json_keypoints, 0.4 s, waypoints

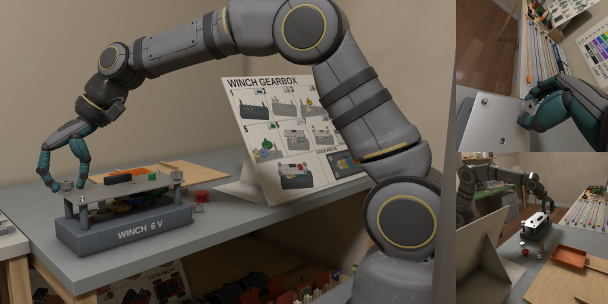R 515 267 99, -1 -3 -100, 54 84 -3, 26, tips 12 20 104, 20 58 105, 5 58 105. Base. Camera -160 508 290, 73 -65 -20, -67 -75 -1
{"arm": {"points": [515.5, 270.3, 219.0, 502.2, 247.7, 99.7, 526.8, 286.1, 98.4], "thumb": [12.5, 19.9, 103.9], "index": [19.5, 57.9, 104.9], "middle": [4.9, 58.5, 105.1]}, "base": [0.0, 0.0, 0.000]}

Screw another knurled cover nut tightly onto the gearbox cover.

{"arm": {"points": [516.4, 268.1, 221.4, 514.3, 250.9, 101.4, 518.2, 285.4, 101.4], "thumb": [12.5, 23.6, 103.8], "index": [19.5, 52.5, 104.9], "middle": [4.9, 49.4, 105.2]}, "base": [-0.1, 0.0, 0.000]}
